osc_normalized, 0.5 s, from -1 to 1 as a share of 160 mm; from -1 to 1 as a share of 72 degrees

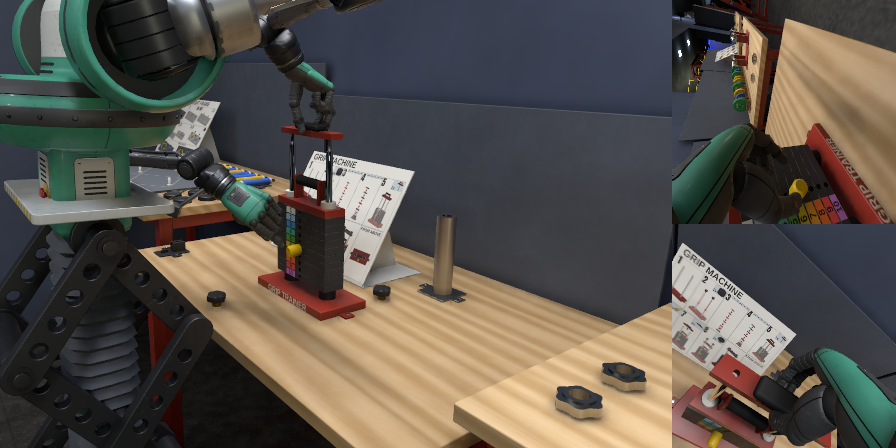R 439 64 376, 0 -1 -100, 100 0 0, 24, tips 14 27 124, 24 66 125, 5 66 125, -11 43 56, -22 42 51. L 345 62 146, 67 2 -74, -1 100 1, 24, tips 15 -20 124, 15 -73 126, 7 -44 74, -10 -40 66, -21 -39 59. Base. Camera -227 -940 483, 57 78 -25, 81 -59 2

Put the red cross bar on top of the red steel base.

[0.003, 0.003, -0.049, 0.000, 0.000, 0.000, 0.80, 0.000, 0.000, 0.000, 0.000, 0.000, 0.000, 0.000, 0.000, 0.000, 0.000, 0.000, 0.000, 0.000, 0.000, 0.000, 0.000, 0.000, 0.000, 0.000, 0.000, 0.000, 0.49, 0.000, 0.000, 0.000, 0.000, 0.000, 0.000, 0.000, 0.000, 0.000, 0.000, 0.000, 0.000, 0.000, 0.000, 0.000, 0.000, 0.000, 0.000]
